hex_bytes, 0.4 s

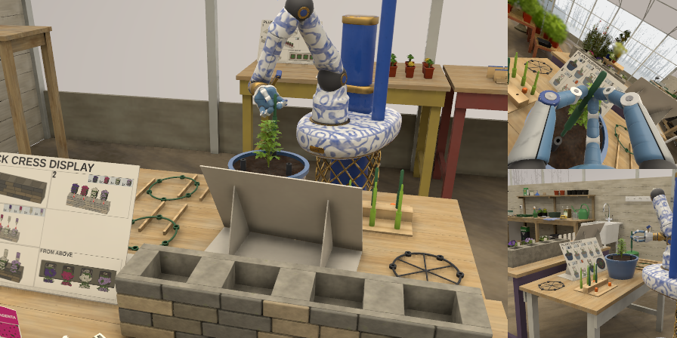R 63 449 1598, 19 2 -98, -98 0 -19, 8, tips 0 -16 146, 8 6 144, -8 6 144. Base. Camera 769, 0 39 92, 100 0 0

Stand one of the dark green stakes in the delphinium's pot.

7D97FE7FF800800800FFF800800800800800800800800800800800800
